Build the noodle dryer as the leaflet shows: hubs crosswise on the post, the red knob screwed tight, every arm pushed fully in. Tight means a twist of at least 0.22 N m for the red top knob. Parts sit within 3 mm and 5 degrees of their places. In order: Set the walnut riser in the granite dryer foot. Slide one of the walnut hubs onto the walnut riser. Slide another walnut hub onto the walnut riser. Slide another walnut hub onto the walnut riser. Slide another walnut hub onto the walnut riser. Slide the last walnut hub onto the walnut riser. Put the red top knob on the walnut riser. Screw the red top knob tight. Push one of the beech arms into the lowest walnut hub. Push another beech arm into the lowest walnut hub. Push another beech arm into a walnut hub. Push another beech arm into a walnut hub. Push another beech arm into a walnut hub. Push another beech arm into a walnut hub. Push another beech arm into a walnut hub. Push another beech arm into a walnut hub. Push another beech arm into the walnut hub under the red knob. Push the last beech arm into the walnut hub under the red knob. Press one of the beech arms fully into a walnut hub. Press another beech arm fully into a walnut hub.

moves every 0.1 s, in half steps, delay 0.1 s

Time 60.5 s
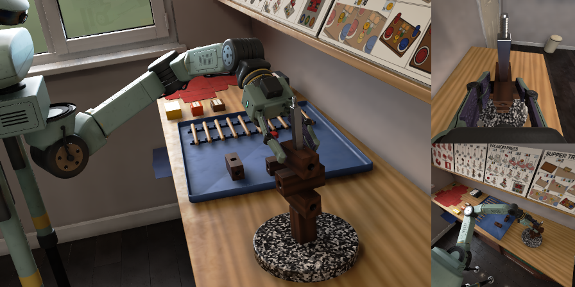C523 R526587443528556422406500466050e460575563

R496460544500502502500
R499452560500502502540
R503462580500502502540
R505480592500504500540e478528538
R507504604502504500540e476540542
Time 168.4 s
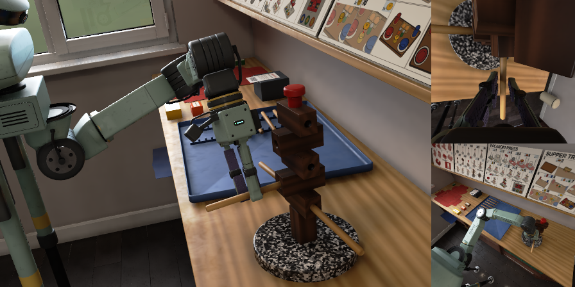C523 R505600430517592466529462412024e474573534

hold
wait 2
R498486504
R494472512
R490468524500498500500
R488474536502496500500
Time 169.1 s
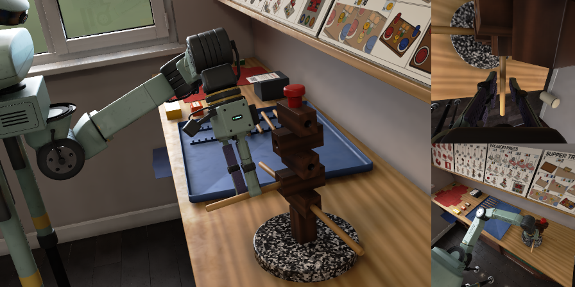C523 R504596432517592466529462412024e472570536

R487478564502490502500
R489480594504484504500
R493486616506478504500
R493494628508472506500
R495502632508470508500
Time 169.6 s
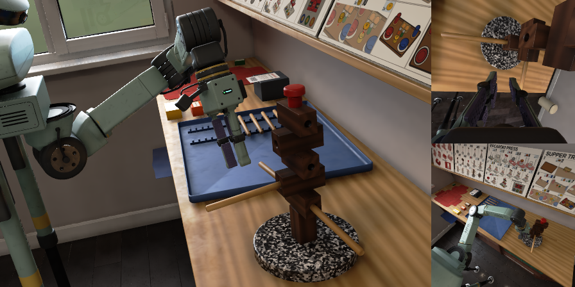C523 R501591455520594471542465416024e463568555

R499506634508468508500
R501508636508468508500
R499512634508468508500
R499514632508466508500
R499516632508466508500
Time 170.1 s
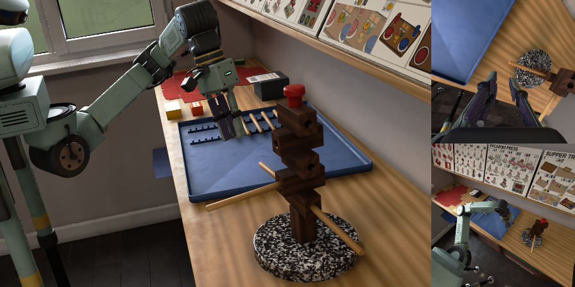C523 R500593491520596483568473431024e446571576

R499518632506466508500
R499520632506466508500
R499522634504466510500
R497524634504466510500e422494537
R497526632504464508500e420488531
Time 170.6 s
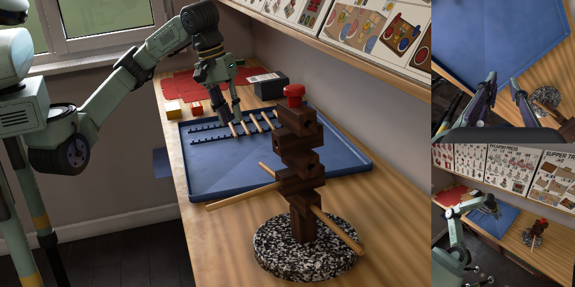C523 R500599527517598492588482455024e426574589

R497528628504466506500e434502525
R499532628502466506500
R497534628502466506500
R495536624502468506500
R497542624502468506500e462514514
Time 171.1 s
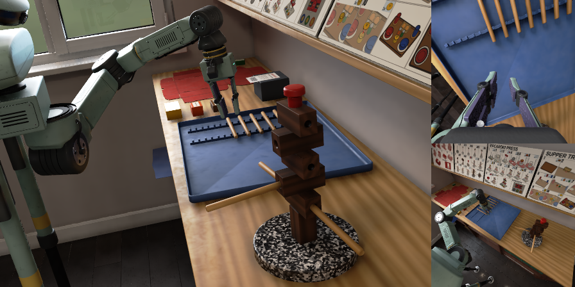C523 R498607562512599498598488485024e411578595

R497548620502468506500e462492506
R497552614502470504500e466498506
R497556596502478502500e482516508
R499558574500484502500
R502546546
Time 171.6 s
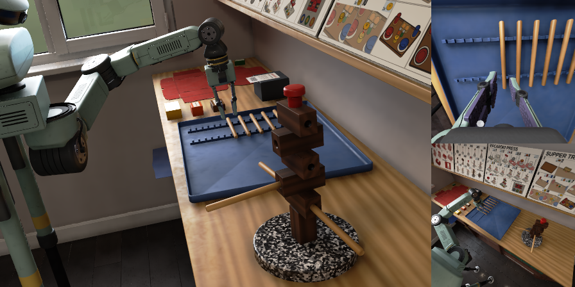C523 R497621592507600500599493511024e404581597

R504526520
R502512506
R502506502
hold
hold
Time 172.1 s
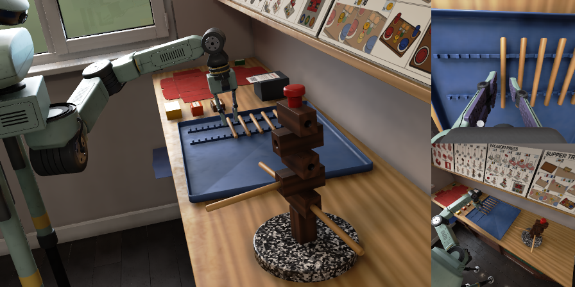C523 R497627597507600501599493513024e404583598

hold
hold
R500514500
R502528500
R502532500
R502526498
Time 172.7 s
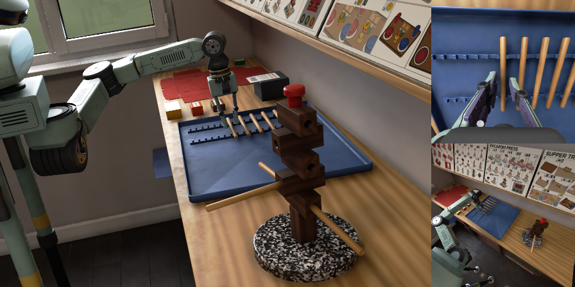C523 R497631597507600501599493513024e404585598

R500514500
R500504500
hold
R500500500500498500476
hold
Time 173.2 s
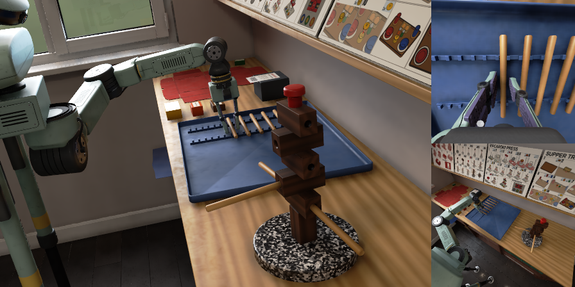C523 R498633597507600501599493513024e404586598

hold
hold
hold
hold
hold
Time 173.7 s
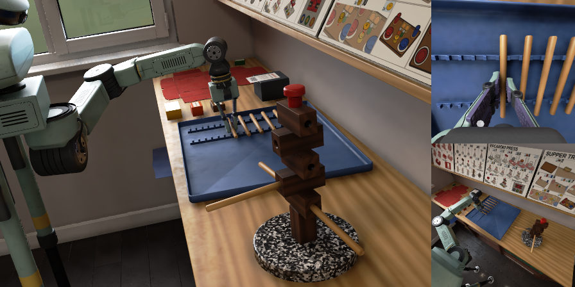C523 R498633597507600501599493514011e404586598

hold
hold
hold
R500486498
R502474496
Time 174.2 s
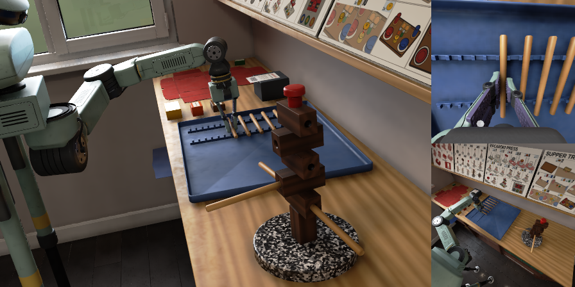C523 R497633597507600501599493514010e404586598

R504466480498496502500
R506466460496488506500
R513464428488474510500
R517464404482460516500
R523468384476452518500
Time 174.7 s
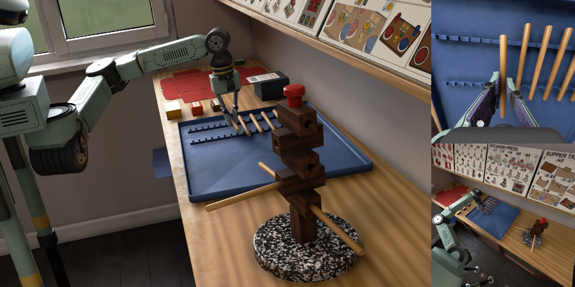C523 R500624585502600495596499528010e412580595

R527472376472446520500
R529476372468444520500
R533476372468444518500
R539478372468444516500
R543478374466444514500
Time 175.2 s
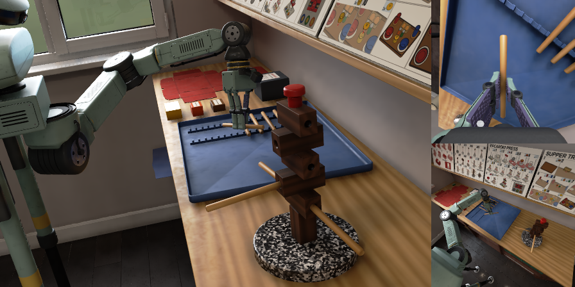C523 R508616551494594468569527568010e427578590

R549478374464444514500
R553476376466448512500e534504484
R557476376466450512500e534502482
R561476381466452510500e534506482
R563478387466456510500e536508480
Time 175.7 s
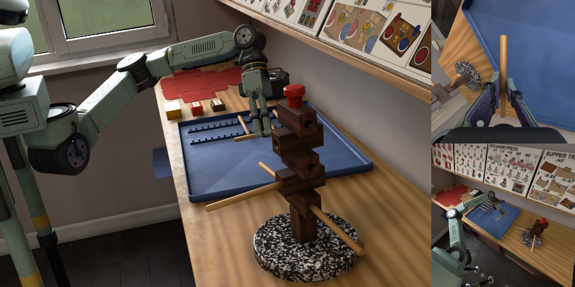C523 R522610518506580441526556578010e437579585

R567478385466460510500e544510474
R571478385468464508500
R571480389470470506500
R573482389470474506500
R575484391470478504500
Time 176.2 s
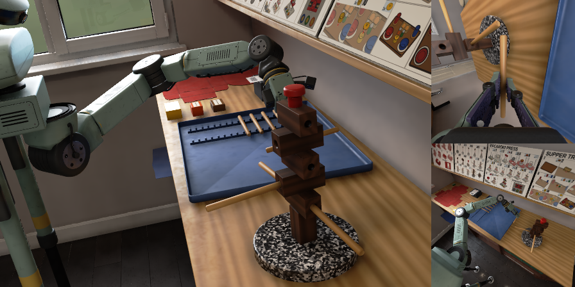C523 R541604486521562424496578562010e452582575

R575486389470480502500
R571488389470484502500
R557492398474490500500
R541496418482492498500
R522498444490494498500
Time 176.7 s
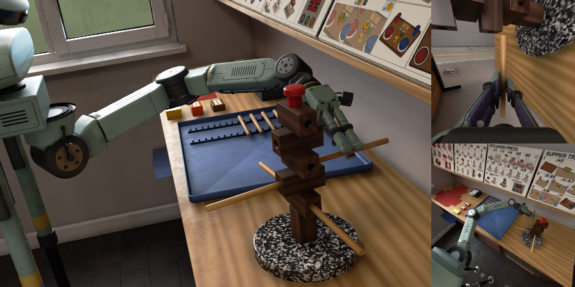C523 R558601458529542414487591540010e467589559

R506498468494498498500
R500500486
R500502494
hold
hold
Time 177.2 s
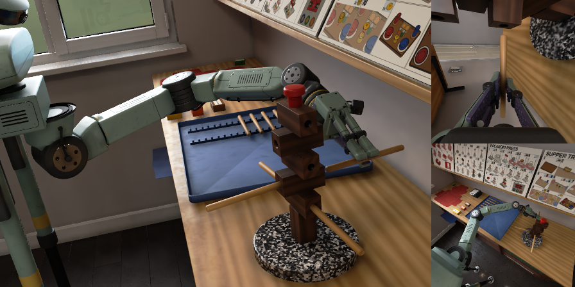C523 R560601451531538413487592536010e468589557

hold
R498500500
R494498498
R490498496
R490500496
R490502498
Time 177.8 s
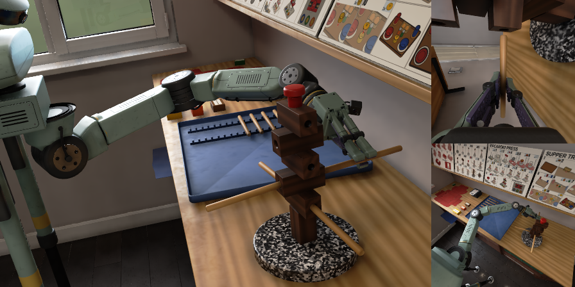C523 R558601450531538413487592536010e468589558

R490502498
R490500496
R488500496
R488500496
R490500498500500502500
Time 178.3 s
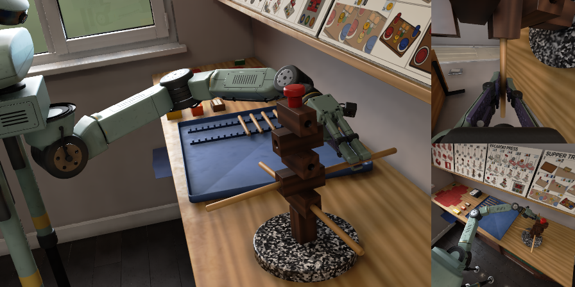C523 R555601449531538413487592536010e467588560

R488500496
R488500496
R490500496
R490500496
R490500496
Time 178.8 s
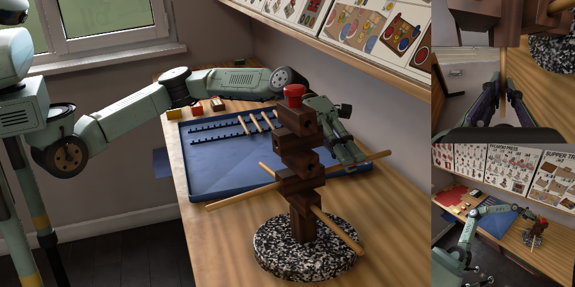C523 R552601448531539413486592536010e466587561

R490500498498500502500
R488502498
R490502496
R494500498500500502500
R498502498500500504500
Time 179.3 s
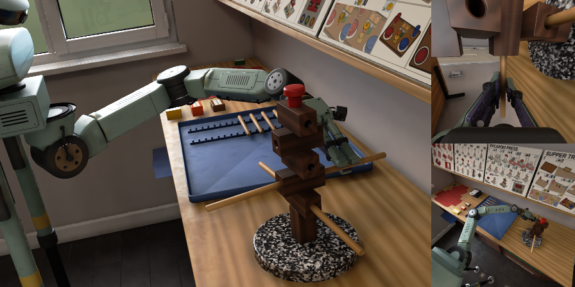C523 R550601447531538413485592535010e465586562

hold
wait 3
R498498498500500498500
R496498498
R496500498500500500500
hold
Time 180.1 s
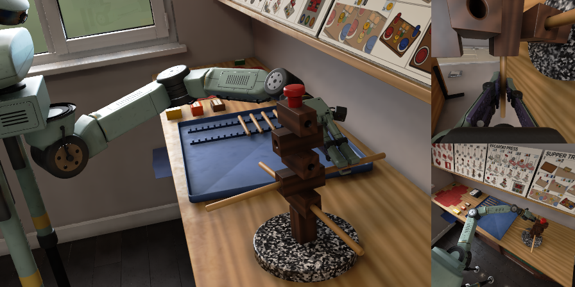C523 R550601447531538413484592535010e465586562

R498500498500502502500
hold
R496500498
hold
R498500498
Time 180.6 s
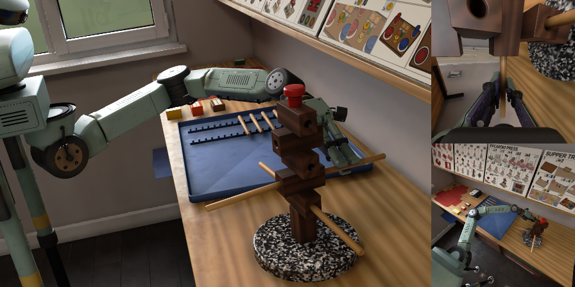C523 R550601447530539413484592535010e465586562

R500500500
hold
R500500500
R500500500498500500514
hold
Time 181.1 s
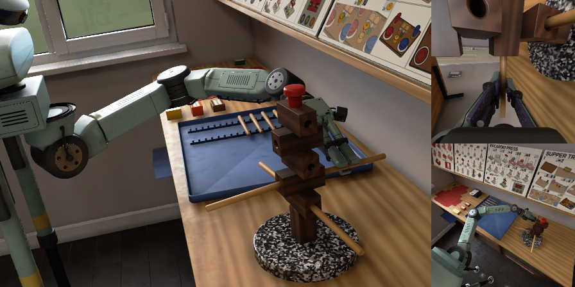C523 R550601447530538413484592535011e465587561

hold
hold
hold
hold
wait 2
R496494514
